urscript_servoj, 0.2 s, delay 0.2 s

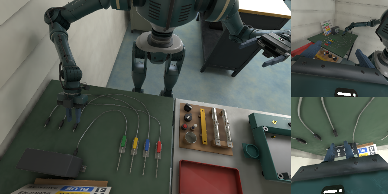R joints 29 66 -46 103 39 -51 47, 526 -391 64, 62 -6 -78, 10 100 0, 28. L joints -23 44 54 120 132 -86 120, 304 332 319, 40 -90 -18, -92 -38 -12, 110. Torso joints 478. Base. Camera 747 -89 675, -52 2 -86, -5 100 6
servoj([0.5138, 1.1572, -0.8065, 1.7955, 0.6764, -0.8972, 0.8167]) # right
rq_move(190) # right
servoj([-0.3987, 0.7615, 0.9341, 2.0960, 2.3019, -1.4989, 2.0976]) # left
rq_move(0) # left
set_torso([0.478])
set_base([0.000, 0.000, 0.0000])

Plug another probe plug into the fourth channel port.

servoj([0.4917, 1.1850, -0.8027, 1.8149, 0.6780, -0.8809, 0.8297]) # right
set_base([0.000, 0.000, -0.0002])
